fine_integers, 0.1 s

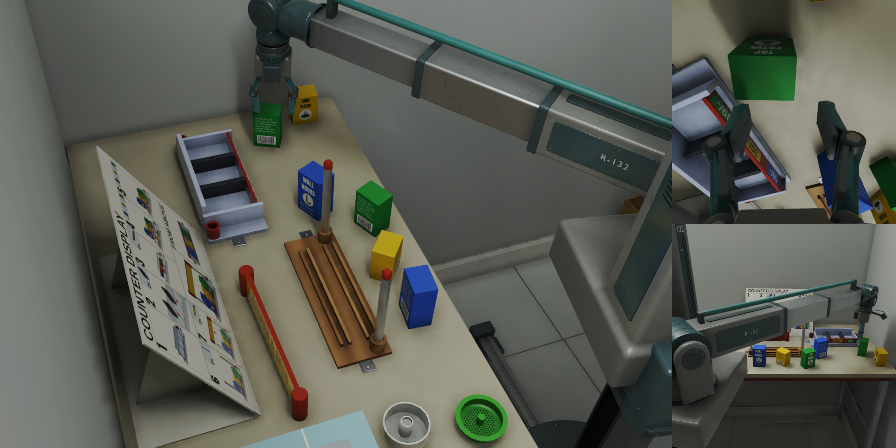R 613 654 966, 0 0 -100, -17 -98 0, 59. Base. Camera -703 764 1963, 69 -13 -71, -15 -99 4
61309,65397,96609,-31283,2750,71,5941,0,0,0

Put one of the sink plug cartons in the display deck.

61082,65255,96716,-31263,2958,45,5941,-13,-2,0
